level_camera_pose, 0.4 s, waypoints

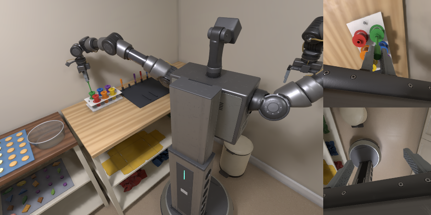R 686 482 811, 0 100 0, 78 0 -63, 110. L -570 537 1128, 0 100 0, -20 0 98, 15. Base. Camera 754, -4 59 81, 100 7 0
R671621453500600500578500437110 L358634532500600500480500598015 B500500500

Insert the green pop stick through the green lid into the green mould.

R672621453 L358637532500600500480500598009
